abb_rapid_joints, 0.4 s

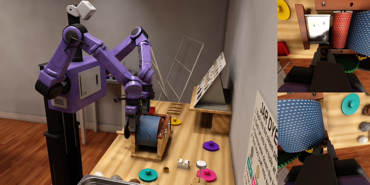R joints 154 -6 17 110 10 -50 22, 458 -122 151, 0 0 -100, 19 -98 0, 24. L joints 138 22 43 115 -35 -65 79, 427 95 151, 0 0 -100, -1 -100 0, 22. Torso joints 785. Base. Camera 949 -1087 695, -41 85 -32, 90 43 0
T_ROB_R: MoveAbsJ [153.5,-6.1,16.9,110.2,9.8,-49.6,21.9], vmax, fine, tool0;
T_ROB_R: g_MoveTo 23.7;
T_ROB_L: MoveAbsJ [138.2,22.2,42.7,114.8,-34.9,-65.4,78.9], vmax, fine, tool0;
T_ROB_L: g_MoveTo 22.3;
Set_torso [785.4];
Set_base [0.0,0.0,0.0];

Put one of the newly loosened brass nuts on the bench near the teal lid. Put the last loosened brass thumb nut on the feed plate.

T_ROB_R: MoveAbsJ [152.2,-0.5,20.0,110.1,0.9,-51.2,5.0], vmax, fine, tool0;
T_ROB_R: g_MoveTo 0.5;
T_ROB_L: MoveAbsJ [143.0,18.3,38.3,115.3,-29.7,-61.1,97.6], vmax, fine, tool0;
T_ROB_L: g_MoveTo 0.3;
